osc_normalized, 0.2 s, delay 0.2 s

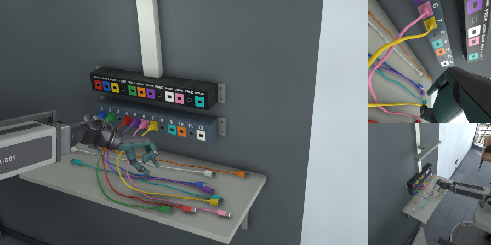R 641 -153 105, -1 -54 -84, 94 -29 17, 9, tips 15 28 122, 15 68 123, 6 36 87, -8 31 78, -18 32 70. Base. Camera -254 -810 820, 76 45 -46, 49 -87 -5

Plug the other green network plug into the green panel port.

[-0.054, -0.149, -0.112, -0.104, 0.114, 0.157, 0.80, 0.000, 0.000, 0.000, 0.000, 0.000, 0.000, 0.000, 0.000, 0.000, 0.000, 0.000, 0.000, 0.000, 0.000, 0.000, 0.000, 0.000, 0.000]
